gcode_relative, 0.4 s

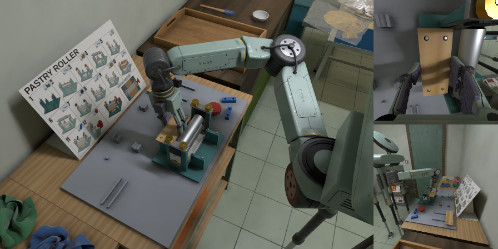R 661 -76 109, -17 0 -98, -98 0 17, 57. Camera 345 428 845, 30 -56 -77, -88 -47 0

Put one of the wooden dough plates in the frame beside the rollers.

G91 G1 X-0.7 Y0.2 Z-8.7 A0.0 B0.0 C0.0 S47.8
